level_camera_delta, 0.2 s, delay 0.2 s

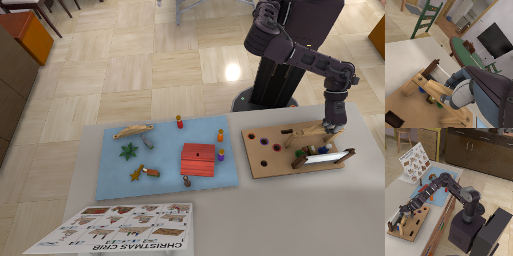R 439 695 369, -4 100 -3, 14 -3 -99, 13, tips 13 26 104, 19 52 105, 4 51 105, -9 36 47, -17 32 45. Base. Camera 1597, -6 87 48, 100 7 0

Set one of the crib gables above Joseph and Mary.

R499513501501500500488t502519493i499491496m500490495r500500499l501500500
